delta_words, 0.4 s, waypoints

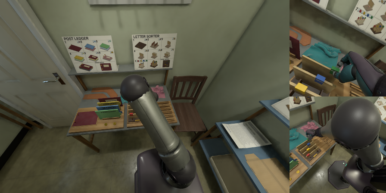R -20 681 579, -25 96 14, -10 -17 98, 2, tips 15 35 125, 16 59 126, 6 44 65, -10 43 57, -22 41 52. Base. Camera 867, 0 75 67, 100 0 0

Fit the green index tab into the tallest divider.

R right 3 down 6 tipnear 1 tipleft 7 close 2t501509498i501493497m500500501r500500500l500500500
